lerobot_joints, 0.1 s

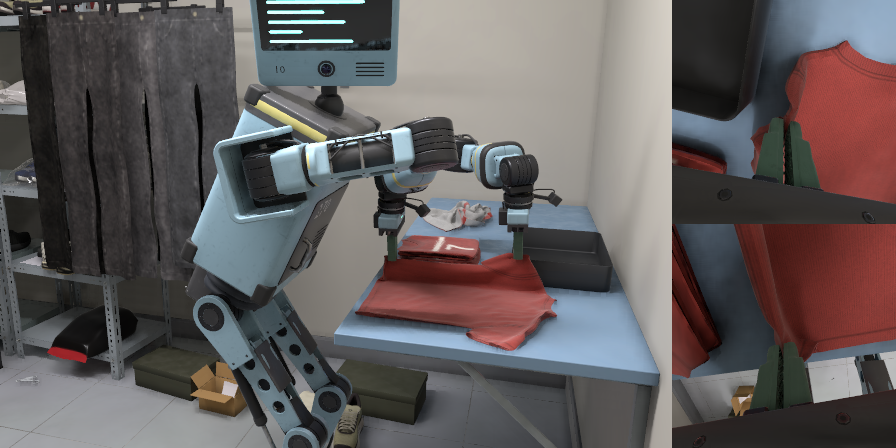R joints 129 -3 -107 123 88 -64 124, 258 70 890, 1 11 -99, 2 -99 -11, 2. L joints 112 18 -87 81 80 -94 63, 565 86 918, 6 9 -99, 0 -100 -9, 4. Torso joints 412. Base. Camera 567 -1427 1361, -29 93 -25, 96 29 0
{"right_j1.pos": 129.0, "right_j2.pos": -2.6, "right_j3.pos": -107.0, "right_j4.pos": 122.8, "right_j5.pos": 87.5, "right_j6.pos": -63.6, "right_j7.pos": 123.9, "right_grip.pos": 2, "left_j1.pos": 111.5, "left_j2.pos": 18.2, "left_j3.pos": -86.5, "left_j4.pos": 81.5, "left_j5.pos": 79.9, "left_j6.pos": -94.4, "left_j7.pos": 62.9, "left_grip.pos": 4, "t1.pos": 412.1, "forward.pos": 0.0, "left.pos": 0.0, "turn_left.pos": 0.0}

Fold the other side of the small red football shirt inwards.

{"right_j1.pos": 128.2, "right_j2.pos": 0.6, "right_j3.pos": -108.1, "right_j4.pos": 125.8, "right_j5.pos": 83.9, "right_j6.pos": -61.4, "right_j7.pos": 124.9, "right_grip.pos": 4, "left_j1.pos": 111.9, "left_j2.pos": 14.4, "left_j3.pos": -88.1, "left_j4.pos": 79.6, "left_j5.pos": 77.7, "left_j6.pos": -95.6, "left_j7.pos": 65.3, "left_grip.pos": 5, "t1.pos": 412.1, "forward.pos": -0.1, "left.pos": 0.0, "turn_left.pos": 0.0}
